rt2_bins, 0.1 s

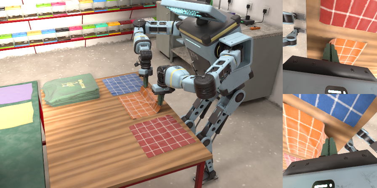R 425 -122 844, 7 16 -99, -77 -61 -15, 3. L 431 114 844, 11 -3 -99, 99 -1 11, 3. Base. Camera 1020 1329 1693, -31 -81 -50, -93 37 -2

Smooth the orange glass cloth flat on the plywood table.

0 134 128 136 133 129 124 246 135 128 136 127 126 128 243 128 128 128
